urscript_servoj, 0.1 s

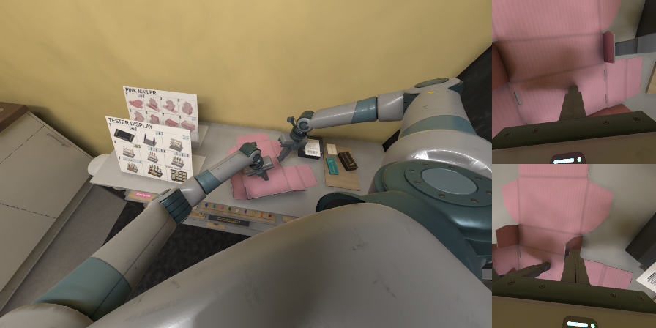R joints 67 69 -106 101 83 -44 47, 484 -420 928, 7 24 -97, -25 -94 -25, 0. L joints 43 -14 -80 65 51 -70 58, 432 -304 885, -10 -35 -93, -24 -90 36, 0. Torso joints 940. Base. Head -26 57. Camera 114 -33 1655, 48 -23 -84, -44 -90 0
servoj([1.1676, 1.2029, -1.8492, 1.7679, 1.4573, -0.7748, 0.8179]) # right
rq_move(255) # right
servoj([0.7525, -0.2394, -1.3996, 1.1408, 0.8913, -1.2187, 1.0203]) # left
rq_move(255) # left
set_torso([0.940])
set_base([0.000, 0.000, 0.0000])
set_head([-0.4511, 1.0009])

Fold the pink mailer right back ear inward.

servoj([1.2335, 1.2500, -1.8311, 1.8326, 1.4424, -0.8941, 0.7611]) # right
rq_move(245) # right
servoj([0.7439, -0.2463, -1.4067, 1.1056, 0.8919, -1.2056, 1.0026]) # left
rq_move(254) # left
set_torso([0.939])
set_base([0.000, 0.000, -0.0004])
